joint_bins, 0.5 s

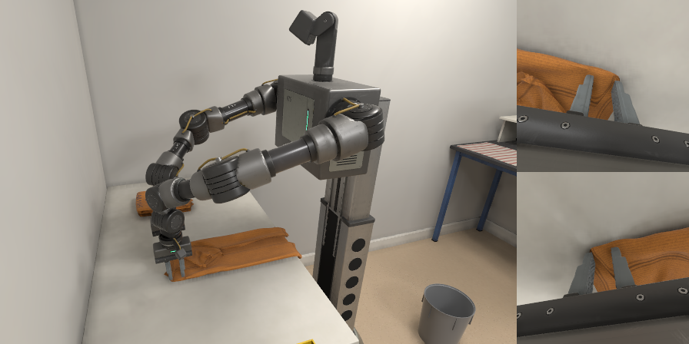R joints 77 -2 -118 54 -62 8 60, 560 -74 15, -6 0 -100, -100 0 6, 25. L joints 74 0 -110 53 -66 1 56, 561 77 16, -4 0 -100, 100 1 -4, 27. Torso joints 830. Base. Camera 607 943 730, -32 -86 -39, -94 34 2

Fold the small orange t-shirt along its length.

128 129 128 129 128 128 128 50 128 128 128 127 128 129 127 56 128 128 128 128
